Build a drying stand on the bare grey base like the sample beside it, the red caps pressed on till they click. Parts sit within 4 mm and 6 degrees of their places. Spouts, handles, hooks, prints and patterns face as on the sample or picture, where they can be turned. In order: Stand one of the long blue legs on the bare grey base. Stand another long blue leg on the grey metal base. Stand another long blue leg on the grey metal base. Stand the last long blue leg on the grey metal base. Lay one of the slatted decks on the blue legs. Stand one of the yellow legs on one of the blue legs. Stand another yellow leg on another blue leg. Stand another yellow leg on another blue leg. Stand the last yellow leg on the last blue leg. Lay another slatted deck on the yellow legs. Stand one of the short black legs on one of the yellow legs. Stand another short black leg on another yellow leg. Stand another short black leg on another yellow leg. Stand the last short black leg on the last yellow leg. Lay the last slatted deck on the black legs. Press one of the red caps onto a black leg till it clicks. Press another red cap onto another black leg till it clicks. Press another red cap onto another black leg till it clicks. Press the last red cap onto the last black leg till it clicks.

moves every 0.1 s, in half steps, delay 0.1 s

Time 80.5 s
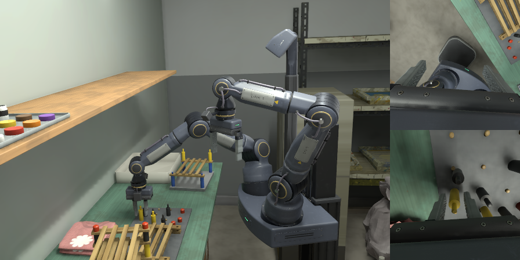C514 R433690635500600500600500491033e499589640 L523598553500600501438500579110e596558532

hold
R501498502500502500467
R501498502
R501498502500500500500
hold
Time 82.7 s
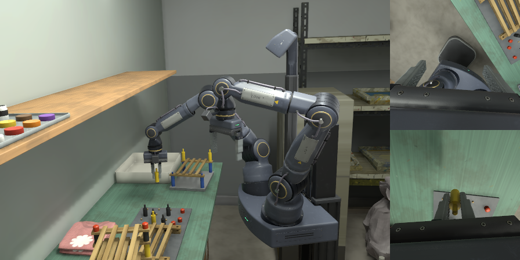C514 R449662682500600500600500508018e514564665 L523598553500600501438500579110e596558532

R538474605500490500500
R536474606502488499500
R536474606502488499500
R538476604500490500500
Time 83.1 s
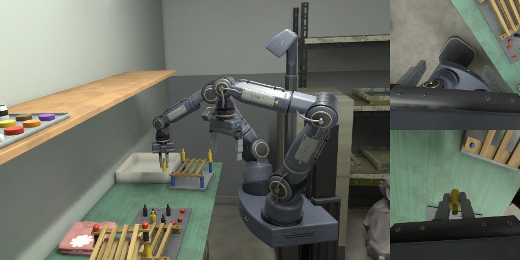C514 R456657704500600500599500516018e519560678 L523598554500600501438500579110e596558532

R535482596500490500500
R529490581500490500500
R520506552
R512520526
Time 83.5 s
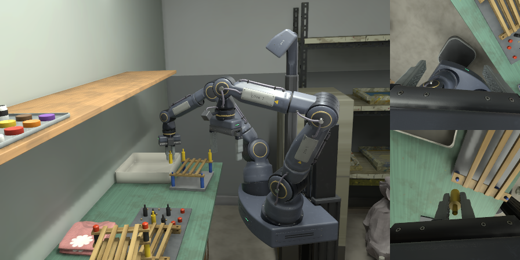C514 R462654723500600500597500523018e523560687 L523598554500600501438500579110e596558532

R504518507
hold
R502500499
hold
hold
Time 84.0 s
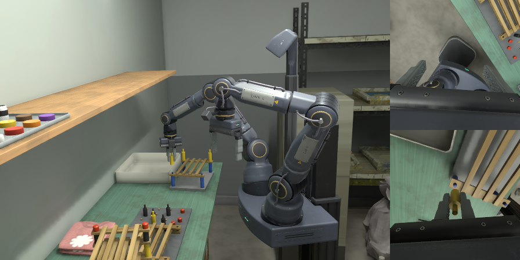C514 R463657725500600500597500523018e521561689 L523598554500600500438500579110e596558532

hold
R501498498
hold
R503498497
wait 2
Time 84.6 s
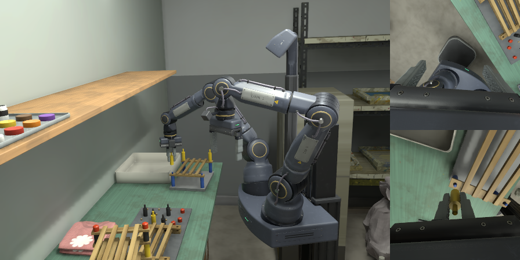C514 R463657725500600500597500523018e521561688 L523598554500600500438500579110e596558532

hold
R500516500
R500534500
R502544499
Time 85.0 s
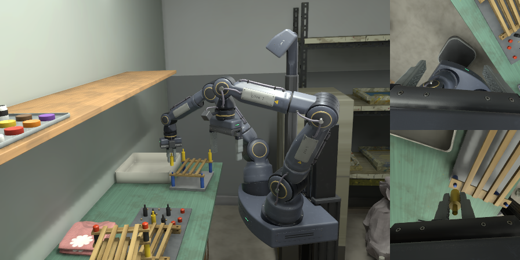C514 R463659724500600500597500523018e521561688 L523598554500600500438500579110e596558532

R502540501
R502532501
R502522499
R502518499
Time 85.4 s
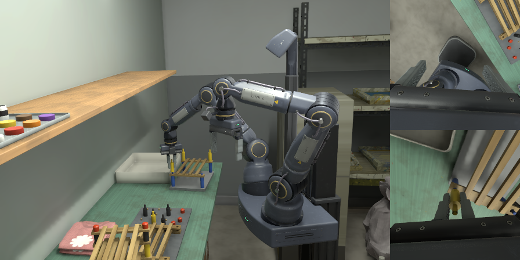C514 R463667725500600500597500523018e517564689 L523598554500600500438500579110e596558532

R502520499
R502522499
R502524499
R502520499
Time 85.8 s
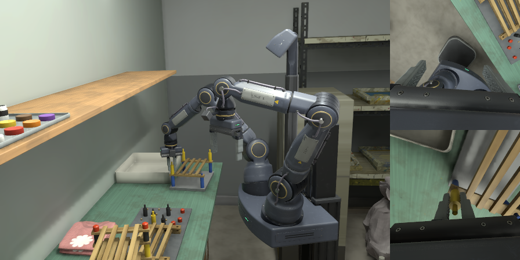C514 R463670725500600500597500523018e515565689 L523598553500600501438500579110e596558532

hold
hold
R502510499
R502502499500500500515
R502500499
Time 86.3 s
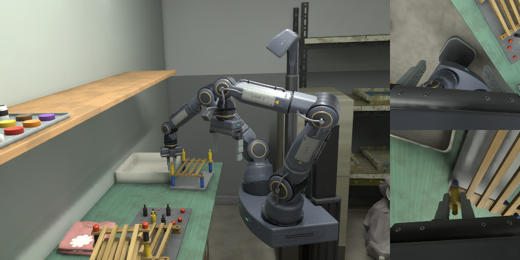C514 R463670725500600500597500523018e515565689 L523598553500600501438500579110e596558532

hold
hold
R502494501
R504478501
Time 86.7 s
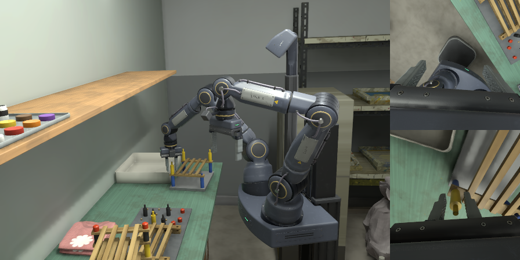C514 R463671725500600500597500523033e515565689 L523598554500600500438500579110e596558532

R501458498
R499434490
R499420475500498500500
R496438445500494500500
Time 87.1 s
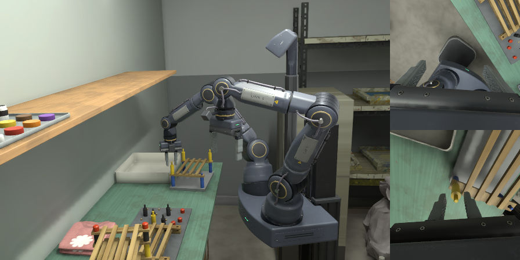C514 R463660723500600500597500523033e519562688 L523598554500600500438500579110e596558532

R491468415500490500500e518482463
R487498395499488498500
R485512389499488498500
R487518393500490500500
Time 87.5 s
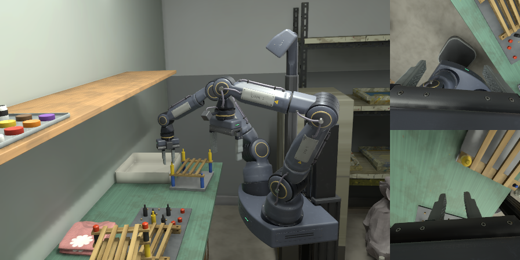C514 R460655706500600500595500530033e524558682 L523598553500600500438500579110e596558532

R487520389500490500500
R487520389500488500500
R487520393498488501500
R487520393498490501500
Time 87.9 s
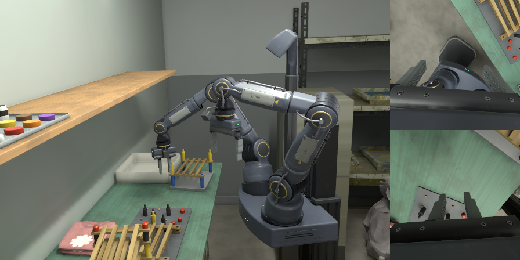C514 R457660682500600501593499538033e522558673 L523598553500600500438500579110e596558532

R487520393500490500500
R486518391501488502500
R485518389499488502500
R486520391498488501500
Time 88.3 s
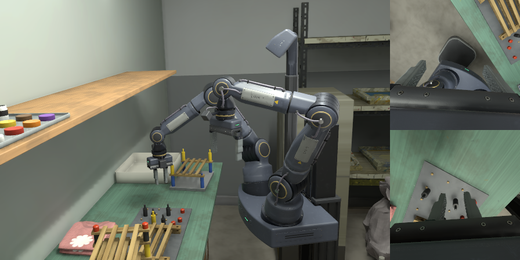C514 R454664660500600501589500545033e519561662 L523598553500600500438500579110e596558532

R487520393500490500500
R486520391500490500500
R487518393498490501500
R488520399498488501500
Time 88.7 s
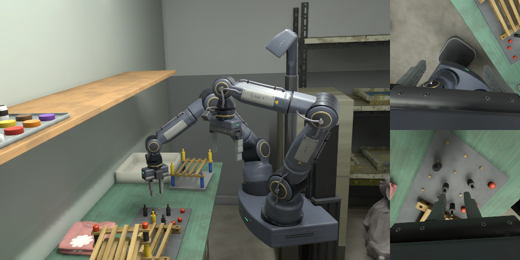C514 R451668637500600501586500552033e516566651 L523598553500600501438500579110e596558532

R490520411500490500500
R493524442500494500500
R497528470
R500520494
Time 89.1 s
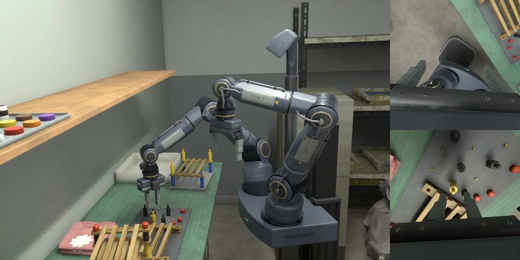C514 R448673621501600501583499556033e512573641 L523598553500600501438500579110e596558532

hold
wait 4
R501498504
hold
hold
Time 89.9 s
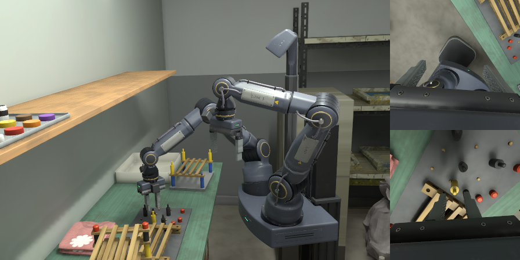C514 R448675621500600500583500556033e511574640 L523598553500600501438500579110e596558532

hold
R501516504
R499534504
R501552504
R501560502
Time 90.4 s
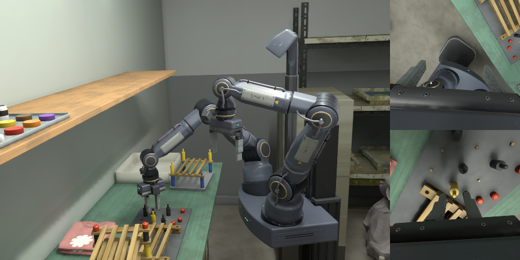C514 R448678621500600500583499556033e510576640 L523598553500600501438500579110e596558532

R502554501
R502538501
R502518501
hold
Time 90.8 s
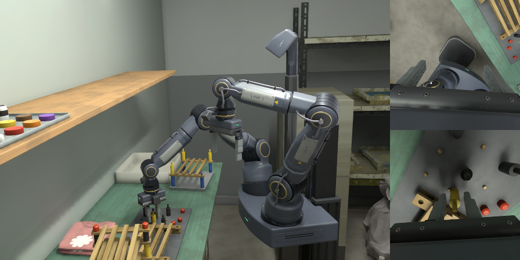C514 R448689621501600501583499556033e506581638 L523598553500600501438500579110e596558532

R501498502
R501498502498500501467
hold
hold
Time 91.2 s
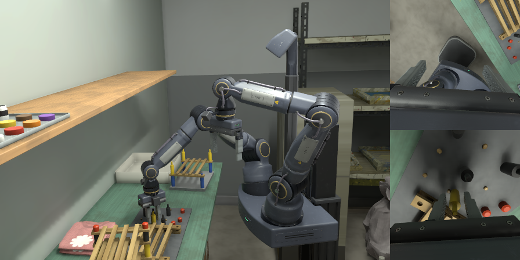C514 R448690621500600500583500556033e506581638 L523598553500600501438500579110e596558532

hold
hold
hold
R502488501
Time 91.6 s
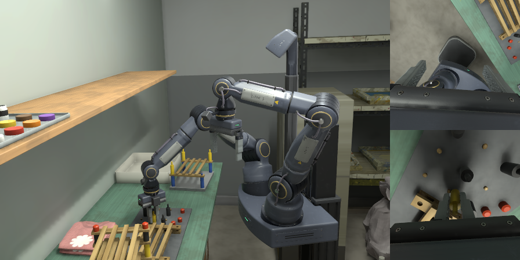C514 R448690621500600500583500556018e506581638 L523598553500600501438500579110e596558532

R502468501
R507442508
R513418521
R525414542500506500500
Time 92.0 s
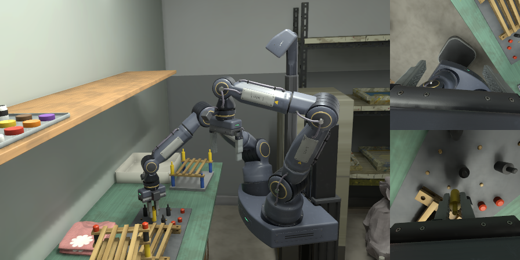C514 R449682622500600500583500556018e508578639 L523598553500600501438500579110e596558532

R540430569502516499500e548440536
R552456589502522499500e548446540
R557468600500524500500e546448549
R558476604500524500500
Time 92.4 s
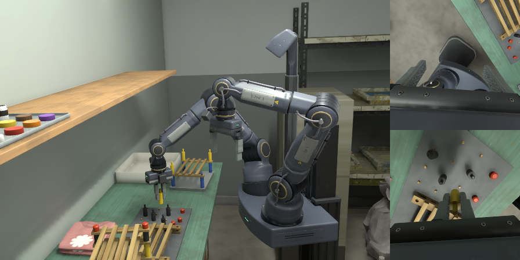C514 R457669636500600500588500547018e518565647 L523598553500600501438500579110e596558532

R558478602500522500500
R559478599501522498500
R560478601501522498500
R560478601500522500500
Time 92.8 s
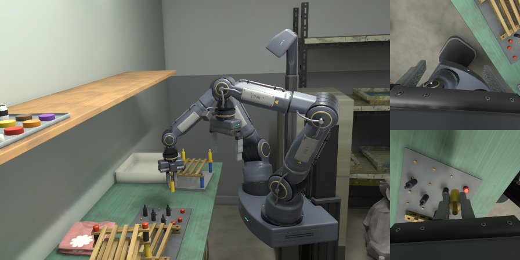C514 R469665657500600500595500532018e528556659 L523598553500600501438500579110e596557532

R558478602500522500500
R558476602500522500500
R557478600502522499500
R559478599502522499500
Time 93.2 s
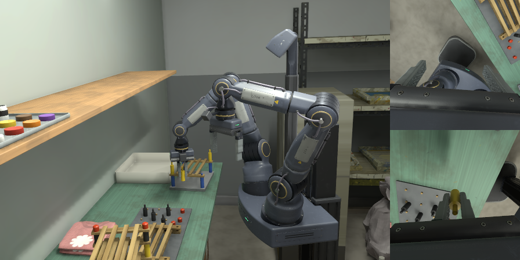C514 R481660678500600499599501516018e538551672 L523598553500600501438500579110e596557532

R559478599502522499500
R558476602502522499500
R558476602500522500500
R556480596499522498500
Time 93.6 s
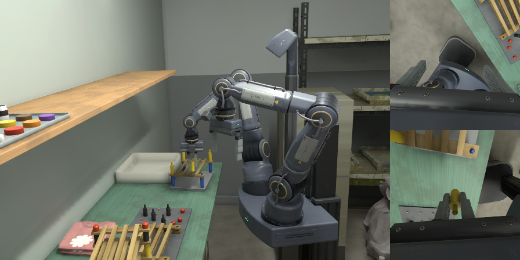C514 R493656699500600500600500500018e552549687 L523598553500600501438500579110e596557532

R553486586501520498500
R539500568502516499500
R523518541
R509520516e482490480
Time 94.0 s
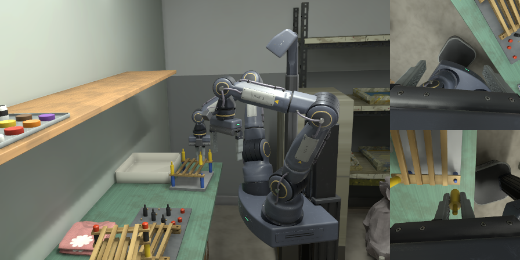C514 R502655715500600499599500487018e568554708 L523598554500600500438500579110e596557532

R501510504502500499500e485494484
hold
hold
hold
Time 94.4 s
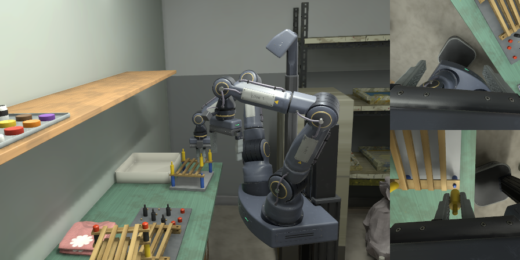C514 R502657716500600500599500487018e565553705 L523598554500600501438500579110e596558532

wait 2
R501500498
hold
R501500498
hold
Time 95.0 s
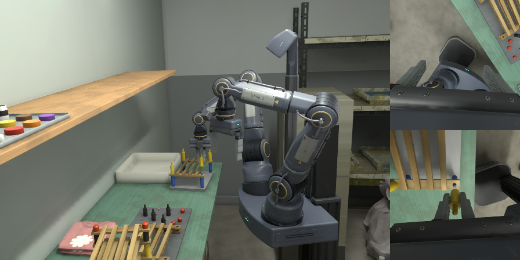C514 R502657716500600500599500487018e565553705 L523598554500600500438500579110e596558532

hold
R501516498
R500536500e412470397
R499542502e411486418
R501542502
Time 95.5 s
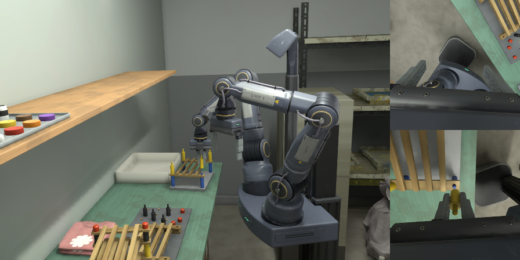C514 R502661716500600500599500487018e556550694 L523598554500600500438500579110e596558532

R501534502
R502526501
R502524499
R502524499
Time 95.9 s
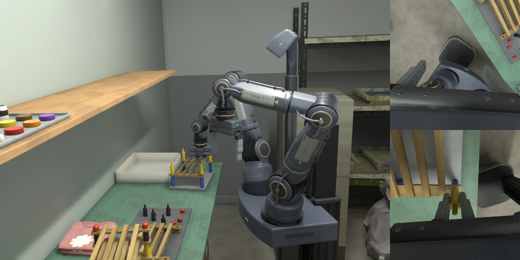C514 R502668716500600500599500487018e545550688 L523598554500600500438500579110e596558532

R502522499
hold
hold
R502508499
